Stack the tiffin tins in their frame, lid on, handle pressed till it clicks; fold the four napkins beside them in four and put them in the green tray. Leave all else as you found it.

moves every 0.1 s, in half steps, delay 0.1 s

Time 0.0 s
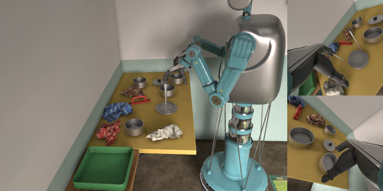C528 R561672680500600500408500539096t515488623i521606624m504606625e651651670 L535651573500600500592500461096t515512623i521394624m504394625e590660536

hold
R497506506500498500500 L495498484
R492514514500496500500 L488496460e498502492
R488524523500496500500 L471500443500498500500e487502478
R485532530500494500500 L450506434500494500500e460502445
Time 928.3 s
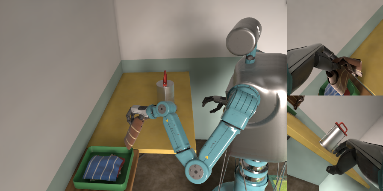C528 R586705579437574524431433526049t515515624i521579625m504579625e695657588 L471663496458588520579547461000t515461626i524447626m504447627e539678427

L432484452496496493500
L431488455496496493500
L431494457496498493500
L430498460496500493500
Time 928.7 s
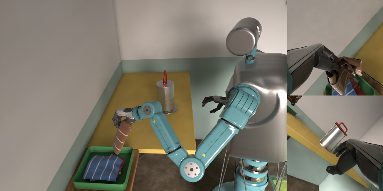C528 R586705579437574524431433526049t515515624i521579625m504579625e695657588 L456660486462591517583541462000t515461626i524447626m504447627e532671424

L432500464498500492500
L434502467498500492500
L433502470496500493500
L430504472496500493500
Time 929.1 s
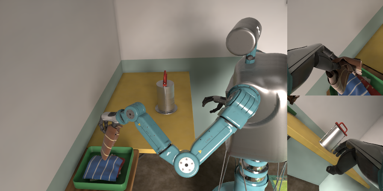C528 R586705579437574524431433526049t515515624i521579625m504579625e695657588 L442661479468594515585535461000t515461626i524447626m504447627e526664423

L429504474496500493500
L432508480497500495500
L439510487498498497500
L449514493498498497500
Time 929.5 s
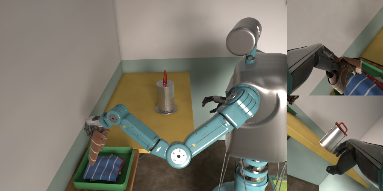C528 R586705579437574524431433526049t515515624i521579625m504579625e695657588 L427662473473595512587530460000t515461626i524447626m504447627e519657428

L459518497
L464522498
L474522499498500501500
L481516500
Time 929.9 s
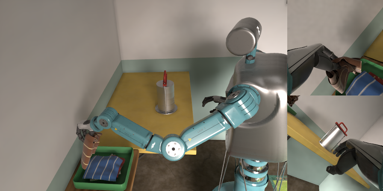C528 R586705579437574524431433526049t515515624i521579625m504579625e695657588 L418666473475596512587528460000t515461626i524447626m504447627e515652433

L491508501500500500500
hold
hold
hold
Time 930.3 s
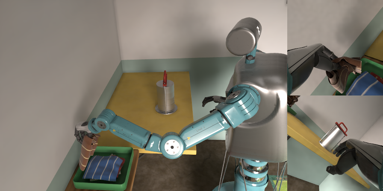C528 R586705579437574524431433526049t515515624i521579625m504579625e695657588 L417668473475596511587528460000t515461626i524447626m504447627e514651435

hold
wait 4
L502510499
L503520498
L508528498
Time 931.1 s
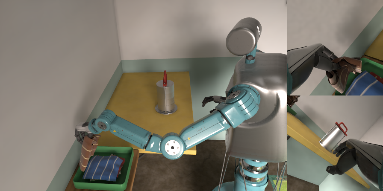C528 R586705579437574524431433526049t515515624i521579625m504579625e695657588 L417669473474596511587528460000t515461626i524447626m504447627e514651435

L512534497
L516534495
L519534493501500502500
L524532493502500503500
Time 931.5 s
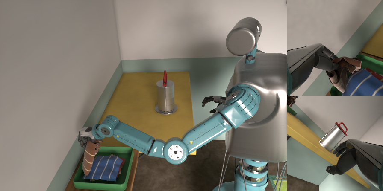C528 R586705579437574524431433526049t515515624i521579625m504579625e695657588 L420676472474596511587528460000t515461626i524447626m504447627e517656433

L526530494502500503500
L526526494502500503500
L526526494502500503500
L525524492502500503500
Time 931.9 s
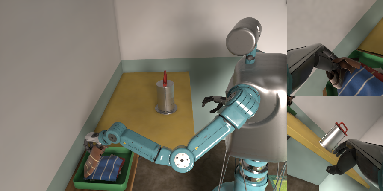C528 R586705579437574524431433526049t515515624i521579625m504579625e695657588 L425682470471595513586531461000t515461626i524447626m504447627e523662428

L527522491502500503500
L527522491500500504500
L527522491500500504500
L525518492502500503500
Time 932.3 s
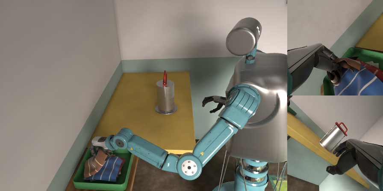C528 R586705579437574524431433526049t515515624i521579625m504579625e695657588 L431687469468594514585534461000t515461626i524447626m504447627e529667423

L525516492502502503500
L524514493502500503500
L524514493502500503500
L522512494
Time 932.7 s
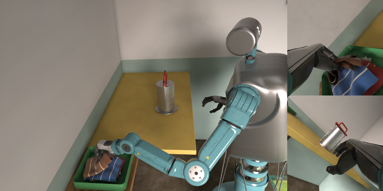C528 R586705579437574524431433526049t515515624i521579625m504579625e695657588 L436690467466593515584538462000t515461626i524447626m504447627e535671419

L522512494501500502500
L524512493502500503500
L524510493
L518508494501500502500
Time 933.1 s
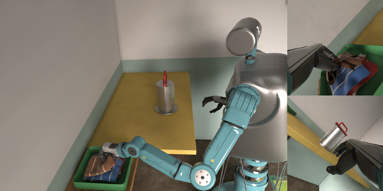C528 R586705579437574524431433526049t515515624i521579625m504579625e695657588 L441693465464592516583540462000t515461626i524447626m504447627e540674416

L511506496
L508504498
hold
hold
